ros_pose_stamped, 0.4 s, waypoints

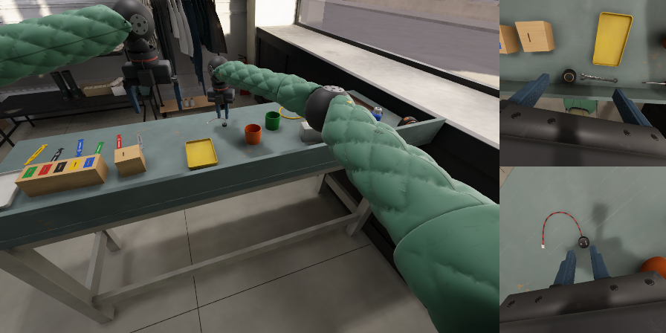R 1051 -40 55, 0 0 -100, -31 -95 0, 26. L 771 153 251, 0 0 -100, 0 -100 0, 110. Camera 150 -12 543, 73 -13 -67, -17 -99 0
right_pose: {position: {x: 1.0514, y: -0.0403, z: 0.0548}, orientation: {x: 0.988, y: -0.155, z: 0.001, w: 0.000}}
right_gripper: {position: 0.0255}
left_pose: {position: {x: 0.7713, y: 0.1525, z: 0.2506}, orientation: {x: -1.000, y: 0.000, z: 0.001, w: 0.000}}
left_gripper: {position: 0.1100}

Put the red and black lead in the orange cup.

right_pose: {position: {x: 1.0518, y: -0.0411, z: 0.0157}, orientation: {x: 0.988, y: -0.155, z: 0.000, w: 0.001}}
right_gripper: {position: 0.0425}
left_pose: {position: {x: 0.7713, y: 0.1520, z: 0.2507}, orientation: {x: -1.000, y: 0.000, z: 0.001, w: 0.001}}
